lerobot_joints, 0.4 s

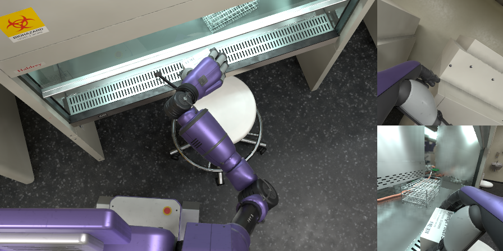R joints 31 22 -45 100 -17 -83 108, 879 -258 48, 54 17 -82, 55 -81 19, 130, tips 26 4 218, 37 161 219, 7 159 219, -22 157 213, -49 159 190. L joints 156 46 -67 95 92 -105 122, 473 296 1155, 63 -66 -42, -72 -70 2, 168, tips 26 19 216, 37 -182 218, 7 -183 219, -22 -184 213, -49 -181 180. Torso joints 493. Camera 93 -357 1933, 26 6 -96, 7 -100 -5
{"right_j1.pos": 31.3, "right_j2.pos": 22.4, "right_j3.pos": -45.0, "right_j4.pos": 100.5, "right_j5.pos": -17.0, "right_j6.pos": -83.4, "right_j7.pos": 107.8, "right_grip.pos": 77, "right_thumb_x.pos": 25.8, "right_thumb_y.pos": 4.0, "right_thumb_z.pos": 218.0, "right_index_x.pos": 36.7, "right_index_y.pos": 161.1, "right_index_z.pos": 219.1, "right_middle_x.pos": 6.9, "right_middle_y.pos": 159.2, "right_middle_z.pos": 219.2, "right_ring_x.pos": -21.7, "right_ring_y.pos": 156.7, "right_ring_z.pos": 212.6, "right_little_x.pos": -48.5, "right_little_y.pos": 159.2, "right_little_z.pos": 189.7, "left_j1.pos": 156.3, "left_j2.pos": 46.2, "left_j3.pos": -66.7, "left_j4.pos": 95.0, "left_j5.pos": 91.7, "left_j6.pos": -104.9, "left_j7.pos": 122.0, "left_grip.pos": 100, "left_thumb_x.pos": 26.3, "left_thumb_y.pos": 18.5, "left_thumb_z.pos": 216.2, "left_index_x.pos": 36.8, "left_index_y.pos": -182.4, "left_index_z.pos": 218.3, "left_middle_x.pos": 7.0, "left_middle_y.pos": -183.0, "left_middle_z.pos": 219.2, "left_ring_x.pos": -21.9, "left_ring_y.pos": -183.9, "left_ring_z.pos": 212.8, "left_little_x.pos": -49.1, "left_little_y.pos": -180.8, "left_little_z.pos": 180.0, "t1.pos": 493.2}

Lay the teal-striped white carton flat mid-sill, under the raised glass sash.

{"right_j1.pos": 31.2, "right_j2.pos": 22.2, "right_j3.pos": -45.2, "right_j4.pos": 100.1, "right_j5.pos": -17.4, "right_j6.pos": -83.5, "right_j7.pos": 107.8, "right_grip.pos": 69, "right_thumb_x.pos": 26.2, "right_thumb_y.pos": 13.2, "right_thumb_z.pos": 218.7, "right_index_x.pos": 36.7, "right_index_y.pos": 156.5, "right_index_z.pos": 220.2, "right_middle_x.pos": 6.9, "right_middle_y.pos": 157.7, "right_middle_z.pos": 219.2, "right_ring_x.pos": -21.6, "right_ring_y.pos": 155.1, "right_ring_z.pos": 212.7, "right_little_x.pos": -48.5, "right_little_y.pos": 159.2, "right_little_z.pos": 189.7, "left_j1.pos": 156.3, "left_j2.pos": 46.2, "left_j3.pos": -66.7, "left_j4.pos": 95.0, "left_j5.pos": 91.7, "left_j6.pos": -104.9, "left_j7.pos": 122.1, "left_grip.pos": 100, "left_thumb_x.pos": 26.3, "left_thumb_y.pos": 18.5, "left_thumb_z.pos": 216.2, "left_index_x.pos": 36.8, "left_index_y.pos": -182.4, "left_index_z.pos": 218.3, "left_middle_x.pos": 7.0, "left_middle_y.pos": -183.0, "left_middle_z.pos": 219.2, "left_ring_x.pos": -21.9, "left_ring_y.pos": -183.9, "left_ring_z.pos": 212.8, "left_little_x.pos": -49.1, "left_little_y.pos": -180.8, "left_little_z.pos": 180.0, "t1.pos": 493.3}
